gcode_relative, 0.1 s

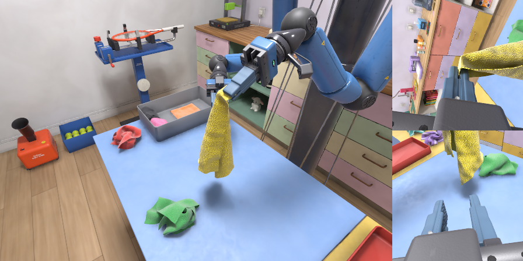R 425 -99 195, 54 76 -37, 81 -58 0, 33. L 555 91 382, 88 2 -47, -47 -11 -88, 2. Base. Camera 850 402 607, -42 -66 -62, -83 56 -3

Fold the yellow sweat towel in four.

T1 G91 G1 X5.2 Y5.9 Z-0.3 A0.1 B-0.5 C0.5 S30.1
T2 G91 G1 X0.0 Y0.0 Z0.0 A0.0 B0.0 C0.0 S0.0
